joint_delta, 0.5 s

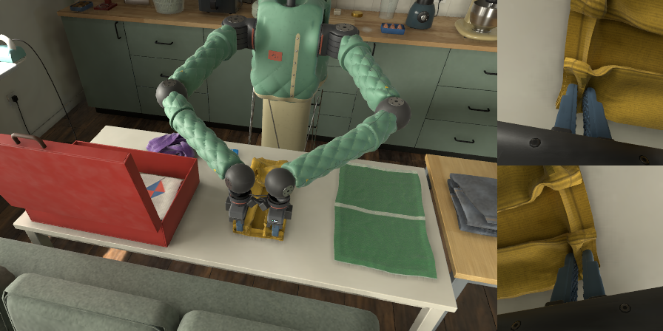R joints 84 17 -90 65 85 -86 -42, 967 -20 818, 0 0 -100, 100 0 0, 8. L joints 85 24 -92 70 86 -84 -44, 962 97 817, 1 0 -100, -100 0 -1, 9. Torso joints 581. Base. Camera 1752 170 1739, -76 -16 -64, -21 98 1

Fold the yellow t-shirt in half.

R499503500506501498503500 L499500499503501495503495 B500500500
